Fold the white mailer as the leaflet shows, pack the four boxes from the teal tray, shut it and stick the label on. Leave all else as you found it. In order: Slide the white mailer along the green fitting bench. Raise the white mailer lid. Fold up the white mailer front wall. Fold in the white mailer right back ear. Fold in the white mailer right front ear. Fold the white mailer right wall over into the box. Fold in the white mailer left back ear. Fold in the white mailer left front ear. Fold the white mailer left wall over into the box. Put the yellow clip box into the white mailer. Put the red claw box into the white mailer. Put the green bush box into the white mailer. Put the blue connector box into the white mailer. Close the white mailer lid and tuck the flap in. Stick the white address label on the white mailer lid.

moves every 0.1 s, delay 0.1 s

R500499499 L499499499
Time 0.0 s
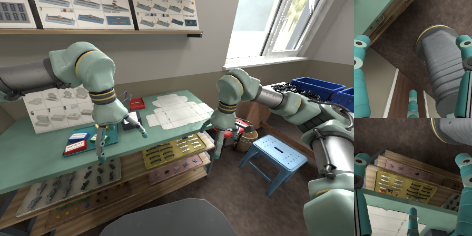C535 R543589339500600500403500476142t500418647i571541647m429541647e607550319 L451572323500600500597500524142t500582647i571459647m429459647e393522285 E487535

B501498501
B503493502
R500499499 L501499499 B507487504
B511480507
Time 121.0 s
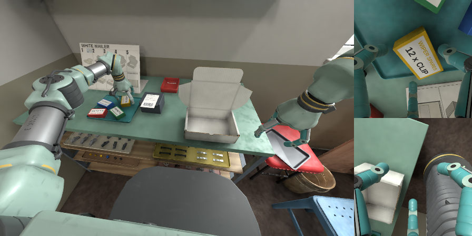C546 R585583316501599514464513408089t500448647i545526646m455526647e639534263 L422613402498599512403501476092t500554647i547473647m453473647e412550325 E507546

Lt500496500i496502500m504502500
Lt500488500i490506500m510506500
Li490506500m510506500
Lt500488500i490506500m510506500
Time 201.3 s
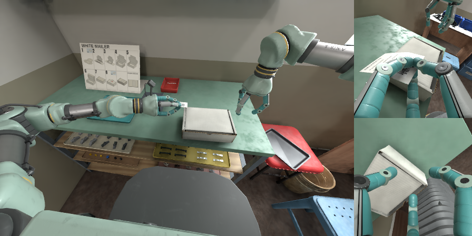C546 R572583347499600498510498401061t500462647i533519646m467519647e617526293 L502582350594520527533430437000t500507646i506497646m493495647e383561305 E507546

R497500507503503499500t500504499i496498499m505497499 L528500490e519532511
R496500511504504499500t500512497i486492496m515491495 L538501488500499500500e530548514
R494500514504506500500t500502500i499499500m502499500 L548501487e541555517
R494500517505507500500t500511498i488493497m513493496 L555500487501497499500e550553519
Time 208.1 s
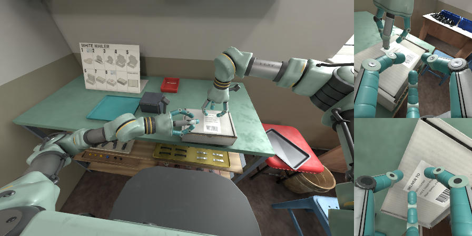C546 R543597355501600504480504402043t500473646i527514648m473514647e599536309 L512583329593520530535430438036t500526646i522487647m478487646e389590299 E507546

R498508483494509501500 L459491504t500510500i510495500m490495500e459461476
R499509491 L466492504i507496500m493496500e468466480
R500507496 L478494502e481478487
R500500496m501500500 Le491490494
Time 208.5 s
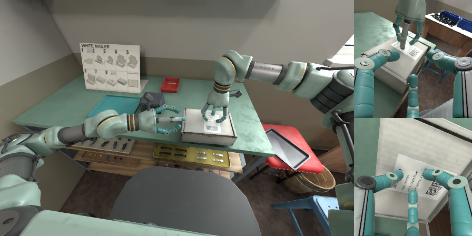C546 R543599349500600497470497405040t500473646i525514647m475514647e599538309 L499581330593520530535430438057t500537646i532482647m468482647e377579291 E507546

R500493493t500499501
R500491487
R499492481
R499499480
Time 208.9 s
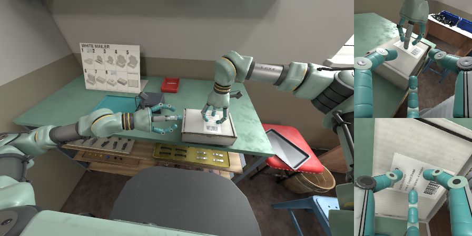C546 R542598347500600497470497405040t500472647i524514647m476514647e601537308 L498581330593520530535430438059t500538646i533481647m467481647e377579291 E507546

R499507485
R500510492
hold
R500500496
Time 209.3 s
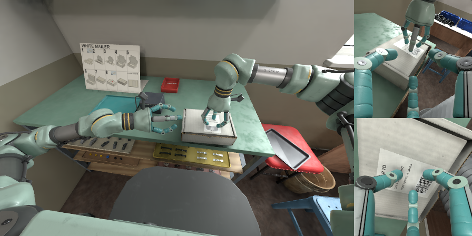C546 R542600343500600498470498405040t500472647i524514647m476514647e602538307 L498581330593520530535430438059t500538646i533481647m467481647e377579291 E507546

R500494493
R499491487
R499493480
R499499479
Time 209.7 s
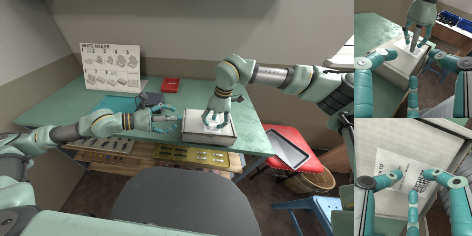C546 R542598341500600497470497405040t500472647i524514647m476514647e603537306 L498581330593520530535430438059t500538646i533481647m467481647e377579291 E507546

R499507485
R500509492
R500507497
hold
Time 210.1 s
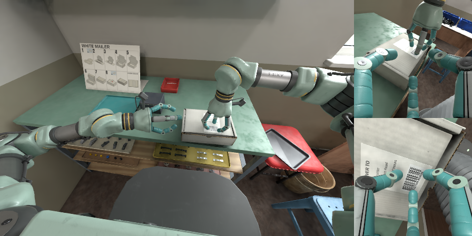C546 R541600336500600498470498405040t500472647i524514647m476514647e604539306 L498581330593520530535430438059t500538646i533481647m467481647e377579291 E507546

hold
hold
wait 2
L502500498
hold
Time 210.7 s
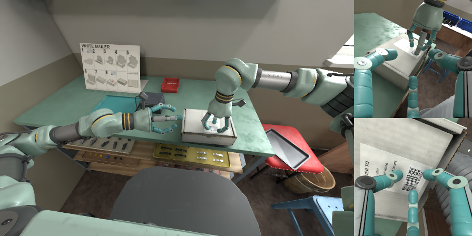C546 R541600337500600498470498405040t500472647i524514647m476514647e604539306 L498581331593520530535430438059t500538646i533481647m467481647e377579291 E507546

hold
hold
R507482495
R516464492
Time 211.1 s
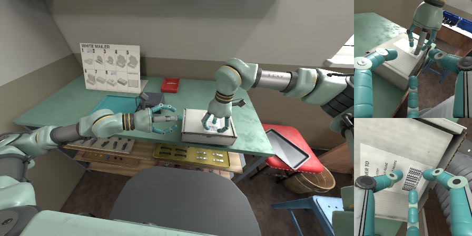C546 R542599336500600497470498405040t500472647i524514647m476514647e605538306 L498581330593520530535430438059t500538646i533481647m467481647e377579291 E507546

R532455485t500501500
R548460478
R559470472
R565475471
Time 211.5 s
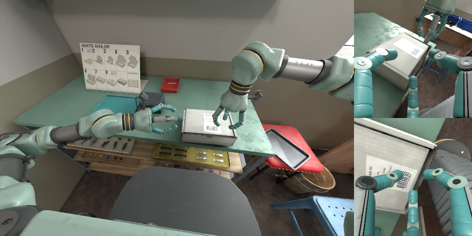C546 R555587331500600497470498405040t500473647i524514647m476514647e615530296 L498581330593520530535430438059t500538646i533481647m467481647e377579291 E507546

R566477471
R565477471
R564477470
R561479471
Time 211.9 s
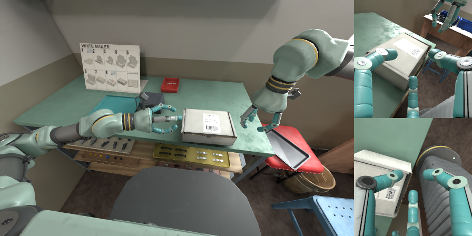C546 R576579322499600497470497405040t500473647i524514647m476514647e630528278 L498581330593520530535430438059t500538646i533481647m467481647e377579291 E507546

R544485478
R524491488
hold
R501498499
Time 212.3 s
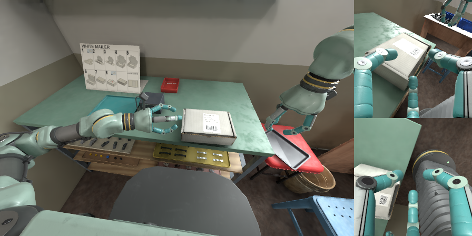C546 R587576317499600497470497405040t500473647i524514647m476514647e635528268 L498581330593520530535430438059t500538646i533481647m467481647e377579291 E507546

hold
hold
hold
hold
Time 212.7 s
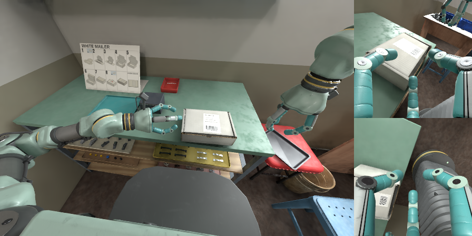C546 R587576317500600497470497405040t500473647i524514647m476514647e635528268 L498581330593520530535430438059t500538646i533481647m467481647e377579291 E507546

R500499499
hold
hold
hold
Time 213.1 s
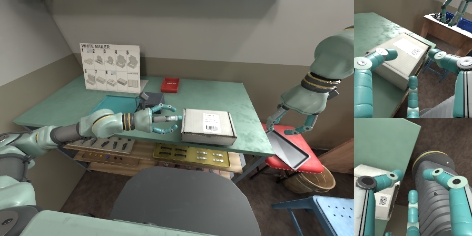C546 R587576317500600497470497405040t500473647i524514647m476514647e635528268 L498581330593520530535430438059t500538646i533481647m467481647e377579291 E507546

hold
hold
hold
hold
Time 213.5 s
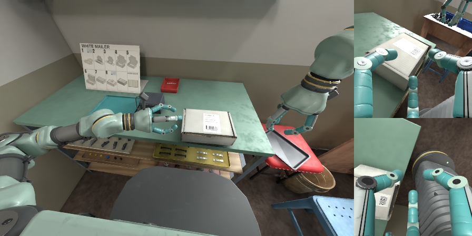C546 R587576317500600497470497405040t500473647i524514647m476514647e635528268 L498581330593520530535430438059t500538646i533481647m467481647e377579291 E507546

done
